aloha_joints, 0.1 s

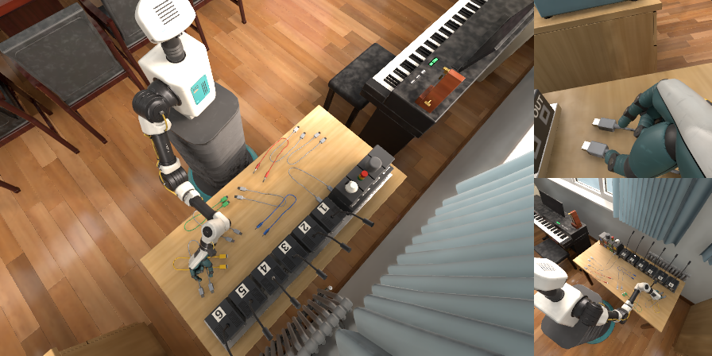R joints 16 24 80 -31 -81 137, 487 -554 61, 59 -38 -71, -54 -84 0, 17, tips 15 24 124, 15 70 125, 6 43 74, -10 40 66, -22 40 59. Torso joints 325. Base. Camera 687 -386 1199, -21 28 -94, 80 59 0
[0.283, 0.412, 1.394, -0.548, -1.407, 2.397, 0.18, 0.015, 0.024, 0.124, 0.015, 0.070, 0.125, 0.006, 0.043, 0.074, -0.010, 0.040, 0.066, -0.022, 0.040, 0.059, 0.325, 0.000, 0.000, 0.000]

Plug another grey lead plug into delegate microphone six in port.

[0.321, 0.403, 1.309, -0.562, -1.358, 2.413, 0.18, 0.015, 0.024, 0.124, 0.016, 0.070, 0.125, 0.006, 0.043, 0.075, -0.010, 0.041, 0.066, -0.021, 0.040, 0.058, 0.325, 0.000, 0.000, 0.000]
